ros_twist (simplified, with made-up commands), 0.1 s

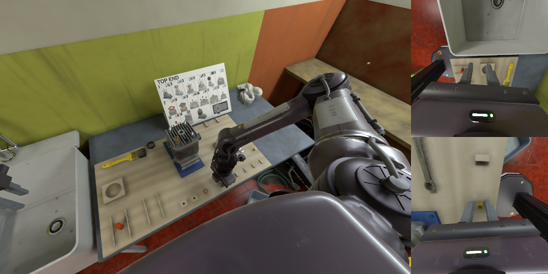R 331 -228 808, 0 0 -100, -99 -11 0, 27. L 477 362 1053, 0 0 -100, 99 -13 0, 30. Base. Head -28 52. Camera 122 -35 1498, 54 -29 -79, -47 -88 0

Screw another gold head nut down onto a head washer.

right_twist: {linear: {x: -0.004, y: -0.002, z: 0.004}, angular: {x: 0.00, y: 0.00, z: 0.00}}
right_gripper: {position: 0.000}
left_twist: {linear: {x: 0.000, y: 0.000, z: 0.000}, angular: {x: 0.00, y: 0.00, z: 0.00}}
left_gripper: {position: 0.030}
cmd_vel: {linear: {x: 0.000, y: 0.000}, angular: {z: 0.00}}
head: {pan: 0.00, tilt: 0.00}
